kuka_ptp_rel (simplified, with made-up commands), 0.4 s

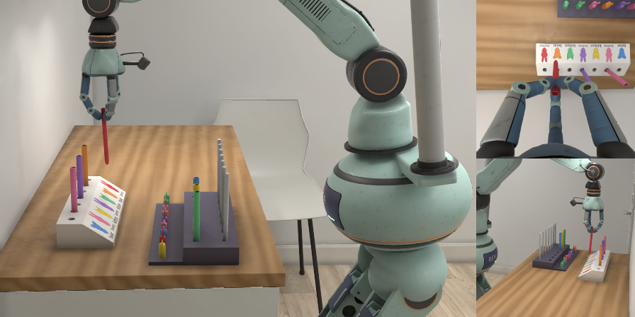R joints 3 34 73 1 66 -63, 579 -35 218, 0 0 -100, 51 86 0, 5, tips 0 -9 146, 8 4 146, -11 6 146. Torso joints 276. Base. Camera 429 1638 558, -9 -96 -26, -100 9 2

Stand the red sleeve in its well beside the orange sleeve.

PTP_REL {A1 3.05, A2 8.20, A3 -13.78, A4 0.43, A5 5.59, A6 -3.12}
GRIP(0.0)
SET_index({index_x -0.3, index_y 1.7, index_z -0.3})
SET_middle({middle_x 0.5, middle_y -0.1, middle_z -1.2})
